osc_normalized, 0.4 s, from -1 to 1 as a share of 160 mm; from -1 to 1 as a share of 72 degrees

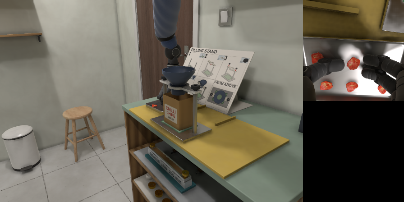R 985 -181 18, 0 0 -100, -93 38 0, 34, tips 0 -29 159, 15 28 160, -15 28 160. Base. Camera 139 -618 386, 78 53 -34, 54 -84 -5

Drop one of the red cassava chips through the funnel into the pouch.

[0.000, 0.000, 0.000, 0.000, 0.000, 0.000, 0.69, 0.000, 0.037, 0.004, 0.000, -0.034, 0.000, 0.000, -0.034, 0.000, 0.000, 0.000, 0.000]
